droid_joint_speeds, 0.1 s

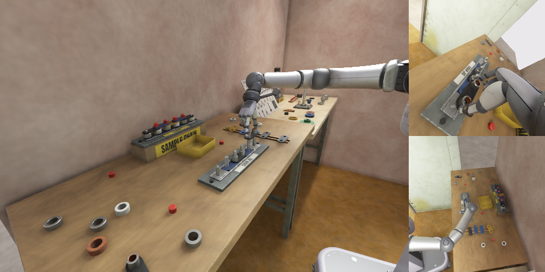R joints 85 31 98 73 -68 -67 -35, 547 -1 85, -15 4 -99, 26 97 0, 45, tips 12 0 105, 13 78 106, 5 38 52, -8 36 47. Torso joints 707. Base. Camera 428 661 340, 40 -84 -38, -91 -41 -6

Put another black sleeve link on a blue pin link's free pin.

[-0.01, 0.00, 0.00, 0.01, 0.02, -0.01, -0.04, 0.63, 0.009, 0.006, 0.002, 0.000, 0.000, 0.000, 0.000, 0.000, 0.000, 0.000, 0.000, 0.000, 0.000, 0.000, 0.000, 0.00]
